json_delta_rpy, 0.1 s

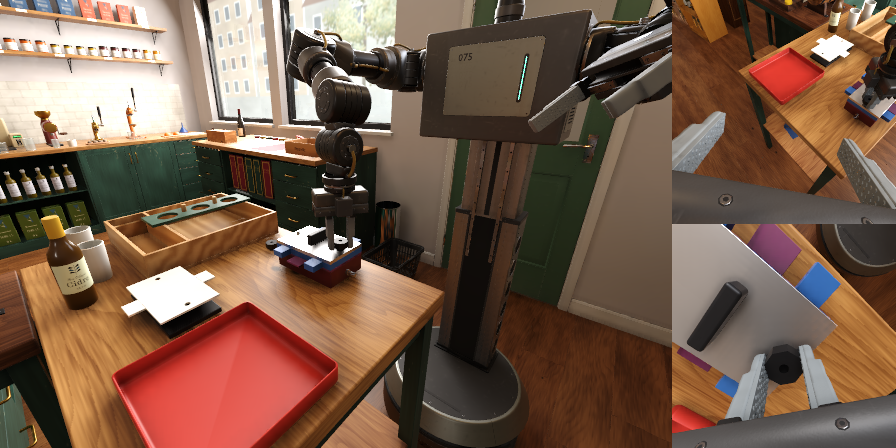R 559 -122 89, 0 0 -100, -81 59 0, 30. L 532 231 360, 64 -50 -58, -72 -66 -22, 110. Camera 1011 280 382, -68 -62 -38, -67 74 -2

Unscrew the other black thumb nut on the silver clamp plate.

{"right": {"rotation": {"roll": 0.0, "pitch": 0.0, "yaw": 4.0}, "grip": 0.00}}
